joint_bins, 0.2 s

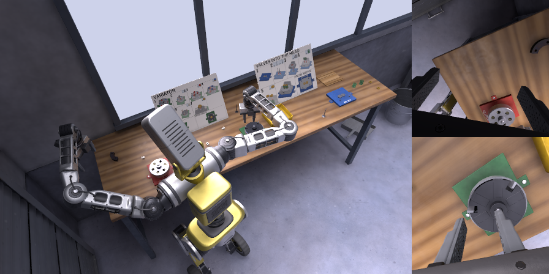R joints 88 120 -78 116 -85 99 33, 202 -527 122, 0 0 -100, -59 -81 0, 40. L joints 131 46 -113 78 -65 104 -114, 471 308 286, 0 0 -100, 61 -80 0, 110. Torso joints 344. Base. Camera -576 327 1371, 53 -36 -77, -65 -75 -9

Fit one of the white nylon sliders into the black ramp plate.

130 96 130 128 128 132 129 87 128 128 128 127 128 129 128 255 127 128 128 128
